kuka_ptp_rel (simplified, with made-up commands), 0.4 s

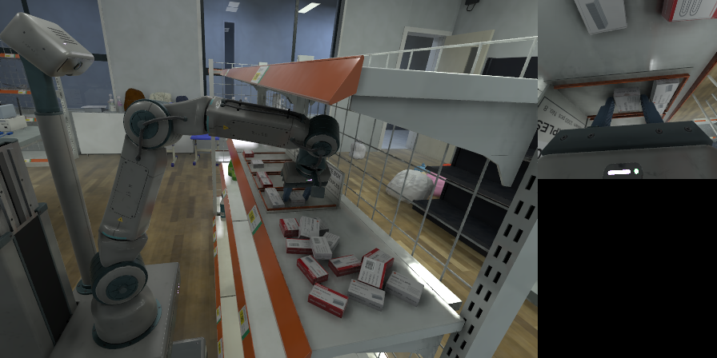R joints -23 14 -40 86 38 93 72, 517 41 974, 0 50 -86, -100 0 0, 47. Torso joints 257. Base. Camera 290 -560 1280, 22 90 -38, 98 -21 5

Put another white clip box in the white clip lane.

GRIP(31.1)
